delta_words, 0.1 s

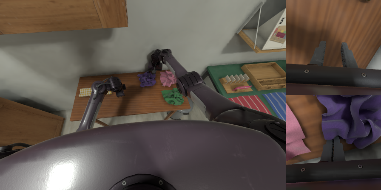R 100 675 561, 1 99 10, -99 0 12, 2. L -160 632 354, -3 94 33, -27 -33 90, 31. Base. Head -6 63. Camera 1454, 0 89 45, 100 0 0

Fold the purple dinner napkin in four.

R left 1 up 23 near 6 tipaway 1 ccw 1 open 2 L right 1 up 1 near 1 tipaway 0 B500500500
